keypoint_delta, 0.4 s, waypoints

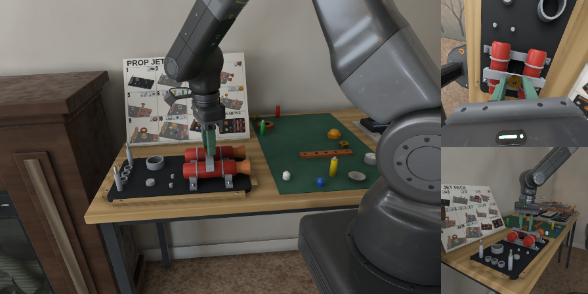R -46 344 679, 0 100 0, -33 0 94, 34. Camera 1229, -2 45 89, 100 4 0

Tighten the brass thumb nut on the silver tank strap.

R500501501531499530467499469
